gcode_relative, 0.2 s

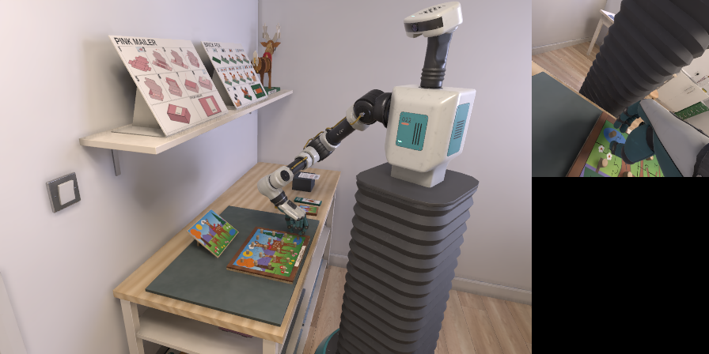R 194 -343 67, -5 2 -100, -50 86 4, 22, tips 16 28 125, 23 65 126, 6 65 125, -10 41 64, -21 38 58. Base. Camera 1061 451 742, -62 -70 -36, -75 66 1

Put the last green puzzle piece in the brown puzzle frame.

G91 G1 X13.6 Y-29.8 Z19.5 A-0.8 B-1.2 C0.0 S22.0
M100 (ring) 0.0 -1.0 0.3
M100 (little) -0.3 0.6 0.9
